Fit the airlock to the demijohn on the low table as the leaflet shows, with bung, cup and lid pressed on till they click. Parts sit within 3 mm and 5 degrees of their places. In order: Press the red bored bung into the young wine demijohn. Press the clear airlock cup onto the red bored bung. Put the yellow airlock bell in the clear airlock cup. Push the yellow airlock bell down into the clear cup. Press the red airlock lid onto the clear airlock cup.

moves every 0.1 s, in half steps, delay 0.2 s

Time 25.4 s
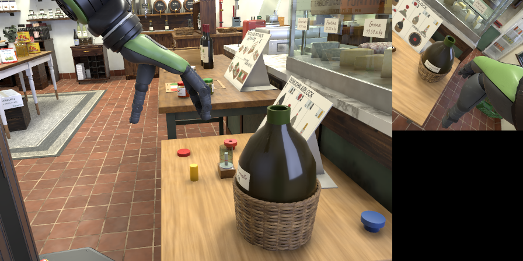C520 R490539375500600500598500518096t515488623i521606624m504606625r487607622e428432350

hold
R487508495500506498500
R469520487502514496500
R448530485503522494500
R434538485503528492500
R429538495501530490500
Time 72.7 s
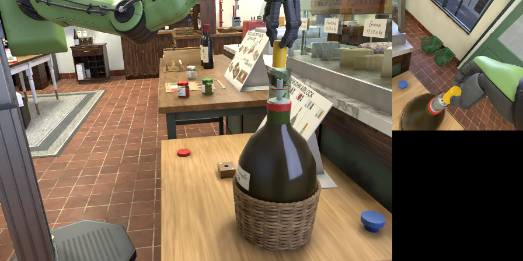C520 R546516410505600499538498407019t515529624i524563626m507563625r490542556e468503441

R498528500500508500500t502514496i498490497m500495499r500501500
R500520500500506500500
R500516502500504500500
hold
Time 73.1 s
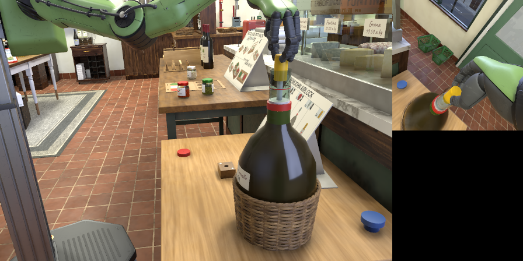C520 R546522410505600499532498405019t515529624i524563626m507563625r490543556e468505441

hold
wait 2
R500500500t502511497i499493497m500496498
Rt501504499i500497499m500499499
Rt500499500i500501500m500501500
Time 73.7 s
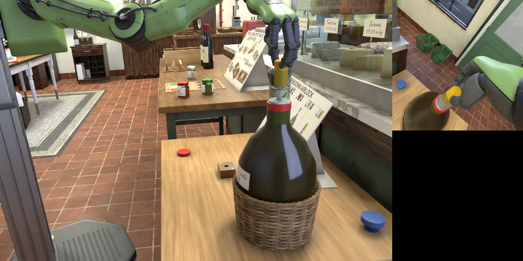C520 R546524410505600499531498405019t515528624i524563626m507563625r490543556e468506441

Rt500498500i500502500m500502500
Rt500497500i499503500m500504500
Rt500496500i499504500m500505500
Rt500493500i499509500m500507500r500498504
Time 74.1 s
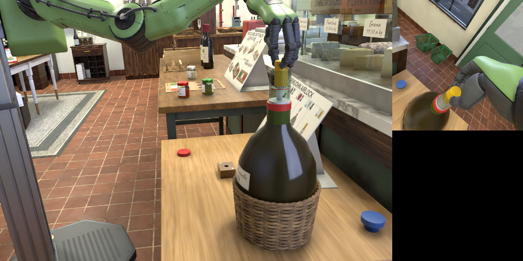C520 R547524410505600499531498405023t515526624i524564626m507565625r490543556e468506441

Rt500497500i500507500r500499505
Rr500499505
Rr500499505
R500498500500498500500i500500499r500499505
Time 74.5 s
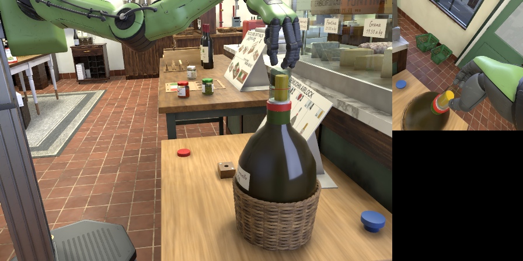C520 R547524410505600499531498405036t515521624i524573626m507572625r490542560e468506441

R500490500501488506500r500499504
R500482500501480512500
R500484500501484508500
hold
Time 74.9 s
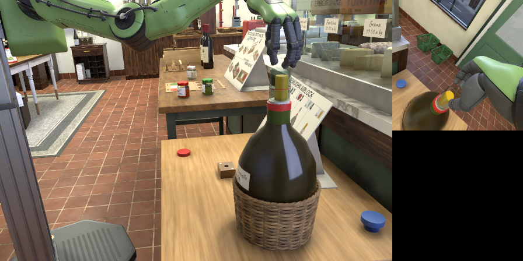C520 R547523410502600500536499407036t515522624i524573625m507572625r490541565e469504442

hold
R500500500500500500500
hold
Rt515505501i501511501m500505501r500499501
Rt540526492i502534497m500522503r500499516
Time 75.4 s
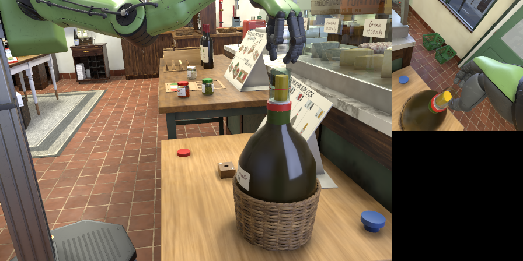C520 R547521409500600500541500409036t515522624i524573625m507572625r490541566e469503442

Rt551547477i502552486m499556495r497525548
Rt537561461i502556473m498570480r493577547
Rt503562454i501535479m497554475r493598518
Rt489540469i500515488m498526481r496576488
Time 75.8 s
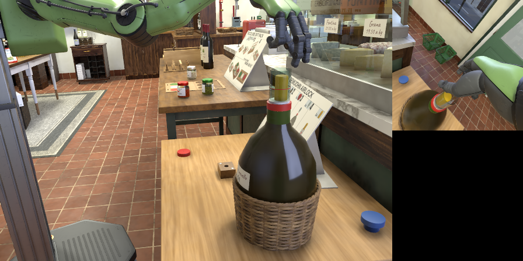C520 R547521409500600500541500409046t569563605i526624613m506625623r487563614e469503442

Rt491515488i500505494m499505496
Rt500497503i496493507m500491508r500509492
Rt498485511i491463524m499457521r500483511
Rt487472514i491428528m500412505r504430513
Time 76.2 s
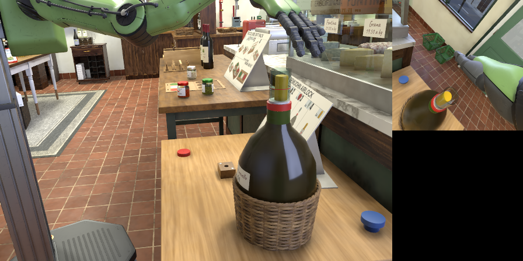C520 R547521410500600500541500409029t562600576i526640601m504648608r483639603e469503442

Rt474461508i495420515m502408467r507405480
Rt467458496i499447502m503439449r506425454
Rt475472493i500477497r504469452
Rt486484494r501495477
